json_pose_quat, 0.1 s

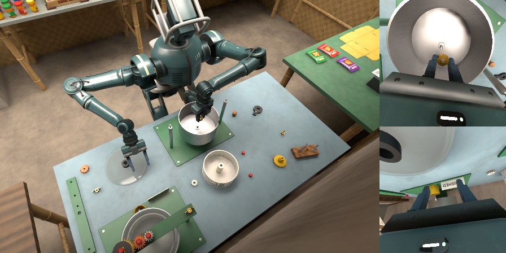R 392 -422 80, 71 -7 -70, 10 99 0, 65. L 352 -54 181, 0 0 -100, -20 98 0, 27. Base. Camera 839 -469 1061, -45 32 -84, 53 85 5
{"right": {"position": [0.392, -0.422, 0.080], "rotation": [0.386, 0.048, 0.921, -0.021], "gripper": 0.065}, "left": {"position": [0.352, -0.054, 0.181], "rotation": [0.001, -0.100, 0.995, 0.001], "gripper": 0.027}, "base": [0.000, 0.000, 0.000]}

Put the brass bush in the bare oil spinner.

{"right": {"rotation": [0.386, 0.047, 0.921, -0.021]}, "left": {"position": [0.349, -0.061, 0.153], "rotation": [0.001, -0.100, 0.995, -0.002], "gripper": 0.000}}
